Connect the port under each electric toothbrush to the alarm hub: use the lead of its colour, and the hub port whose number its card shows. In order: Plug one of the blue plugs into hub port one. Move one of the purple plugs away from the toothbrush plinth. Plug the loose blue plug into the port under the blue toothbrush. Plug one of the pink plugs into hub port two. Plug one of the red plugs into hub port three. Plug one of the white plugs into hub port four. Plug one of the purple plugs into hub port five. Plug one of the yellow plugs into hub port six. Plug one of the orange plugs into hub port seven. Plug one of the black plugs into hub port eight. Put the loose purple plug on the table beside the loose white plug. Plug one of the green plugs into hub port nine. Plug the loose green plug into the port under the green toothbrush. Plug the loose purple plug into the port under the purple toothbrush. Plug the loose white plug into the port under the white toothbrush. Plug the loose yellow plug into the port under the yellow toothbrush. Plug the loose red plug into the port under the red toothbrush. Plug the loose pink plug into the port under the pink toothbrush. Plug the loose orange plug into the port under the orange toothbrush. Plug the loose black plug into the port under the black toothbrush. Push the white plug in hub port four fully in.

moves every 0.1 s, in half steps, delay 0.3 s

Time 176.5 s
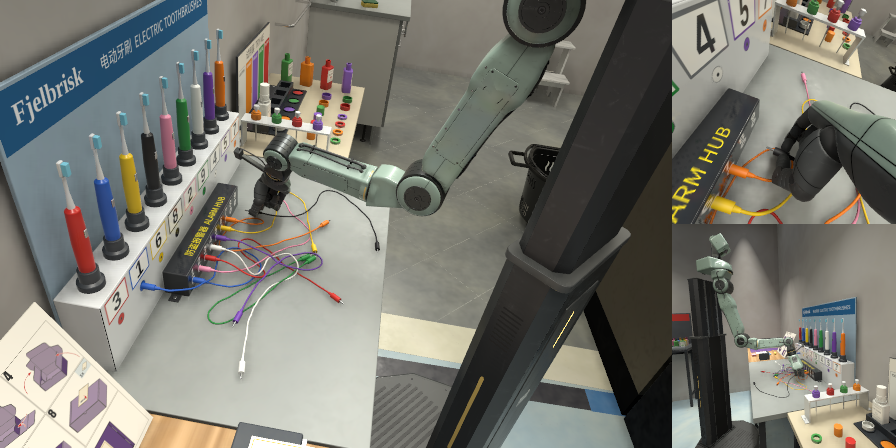C537 R467706521467592479523529593000t523541629i524567631m508554576r487552567e561639468

hold
R488504501501498504500
R477506499502494508500
R473506500502492508500
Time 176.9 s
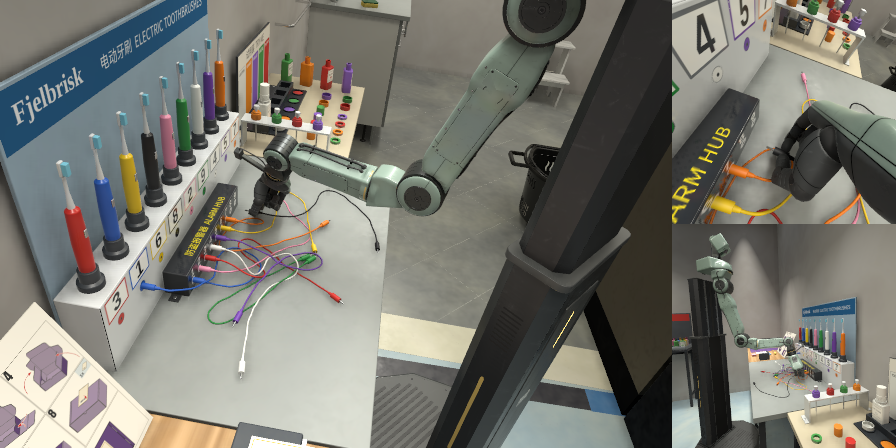C537 R467706521467592479523529593000t523541629i525567631m508554576r487552567e562639468

R475506500502492508500
R478502501
R482500502
R483500504500500502500
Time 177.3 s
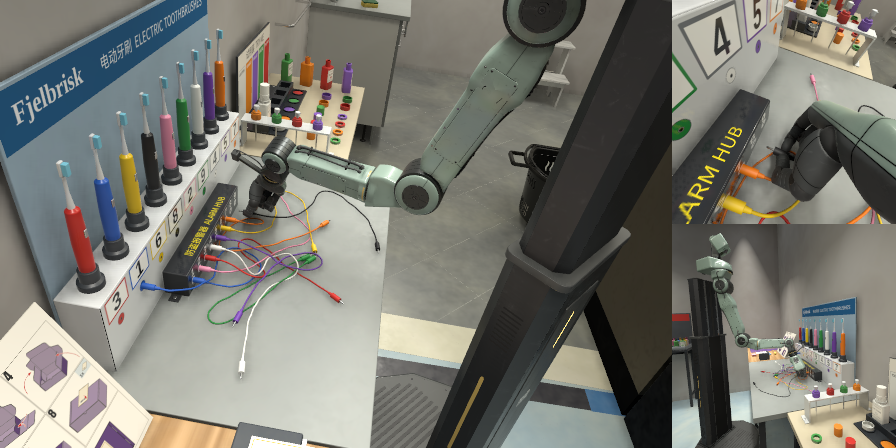C537 R461707521463590478516529594000t523541629i525567631m508554576r487552567e560639469

R484500504
R486500501
R486498501
hold
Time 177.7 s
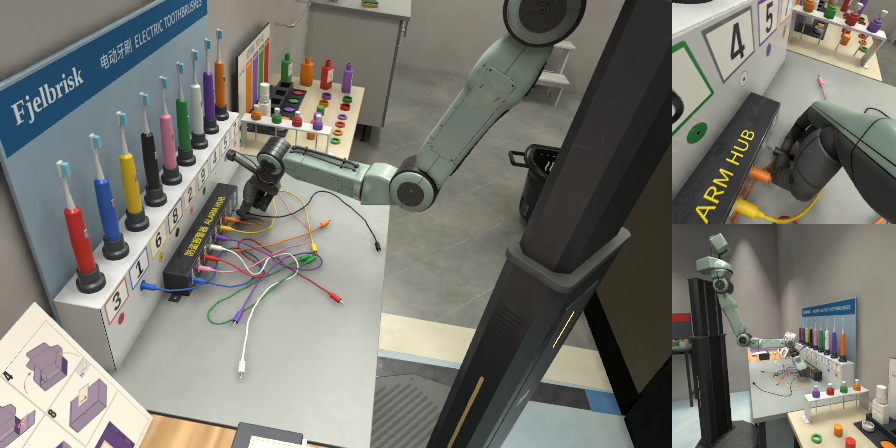C537 R458707521462590478515529594000t523541629i525567631m508554576r487552567e558638469

R496500501t501506498
Rt501507497i501494496
Ri501493496
Rt502510495i502490494m500500501r500499501
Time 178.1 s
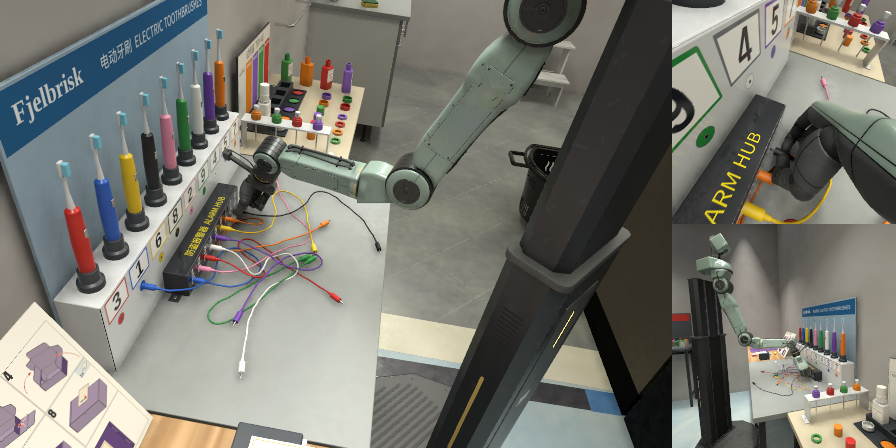C537 R456707522462590478515529594000t523542629i525567631m508554576r487552567e555637470

R494500499500504502500t503518491i504482489m500500502
R488500501501506506500t504526484i506475482
R486500501501508506500m499500500
R484500502501510504500t504527483i506474481m500500499
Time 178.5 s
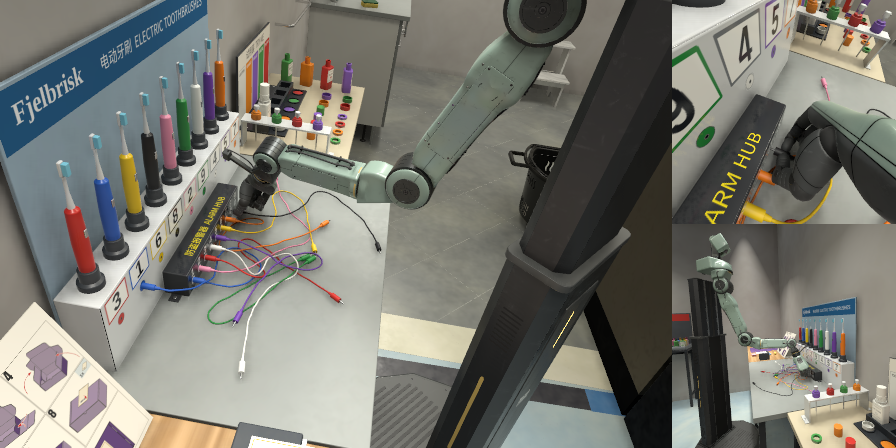C537 R456707522461590479516529594000t523542628i525567631m508554576r487552568e555637470

R482498502t505527483r500500499
R482498502
hold
hold
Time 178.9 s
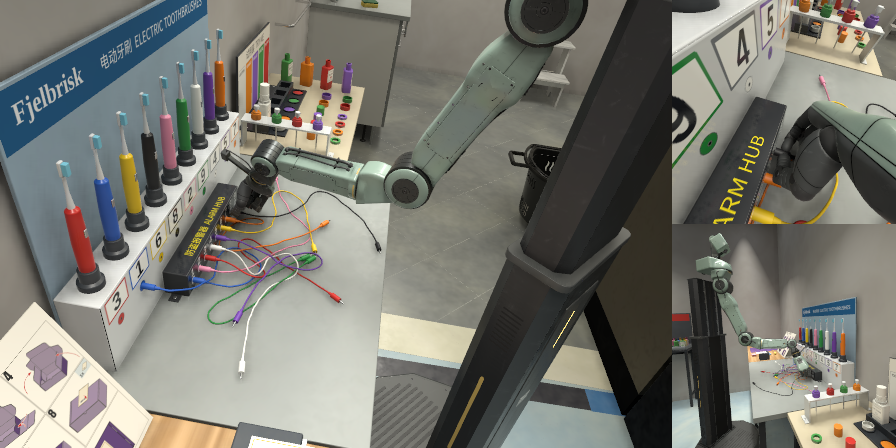C537 R454708522457589482520529593000t522543629i525567631m508554577r487551568e554636470

hold
Rt503514493i503485492
R488498503t501500500i500499500
R490498502500498500500t500499500i500501500
R494498499500492500500
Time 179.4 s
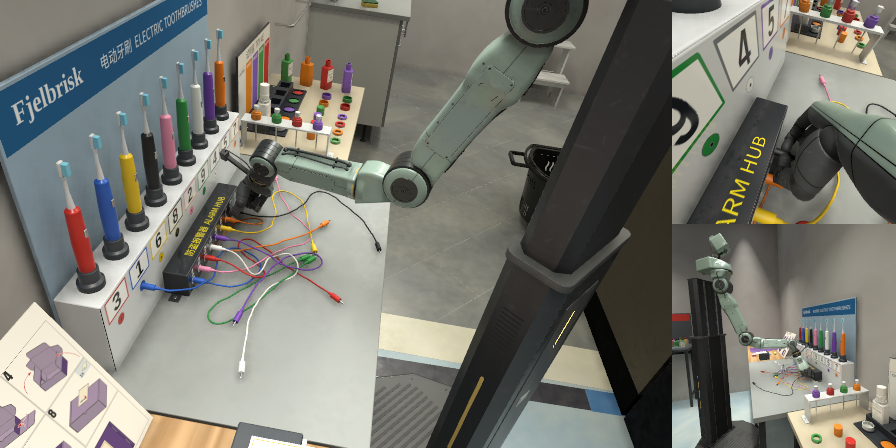C537 R453708522457589482521529593000t522543629i524567631m508554576r487551567e553636470

R500502498500488500500t500499500i500501500
R504500499500488500500t500498500i500501500
R504500499t500494500i499505500m500500501r500500501
Rt501491501i499510499m500499506r500498506
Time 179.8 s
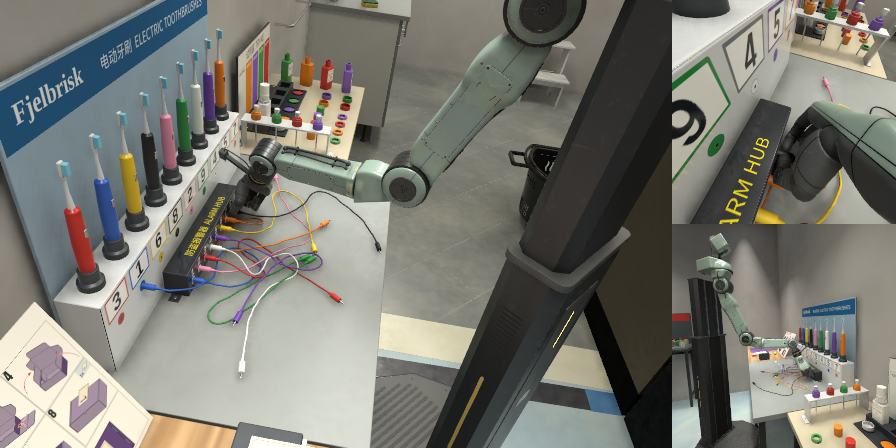C537 R452707522458589480517529594000t522542629i524569632m508554576r487551567e553636471

Rt501494500i499510498m500500507r500499506
Rt500498500i499505499m500500507r500499507
R502498501i500501500m500500507r500499506
R504492501i500499500r500499505
